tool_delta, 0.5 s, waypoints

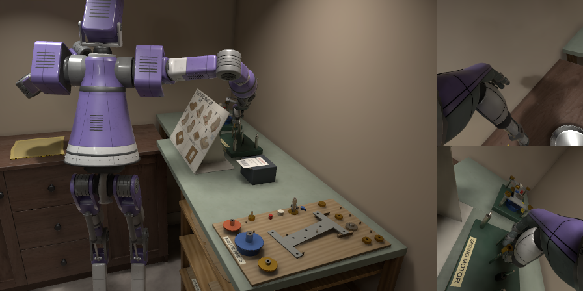R 113 599 1677, -1 100 6, -11 -6 99, 7, tips 15 35 124, 24 58 126, 6 57 125, -10 43 56. L -637 481 1876, 0 100 0, 4 0 -100, 96, tips 15 12 123, 21 -106 124, 4 -106 125, -13 -107 122. Base. Camera 725, 2 39 92, 100 -4 0

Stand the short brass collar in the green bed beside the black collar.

R500500513499500491493t502507498i499494498m500499500r500499500 L500500500 B500500500
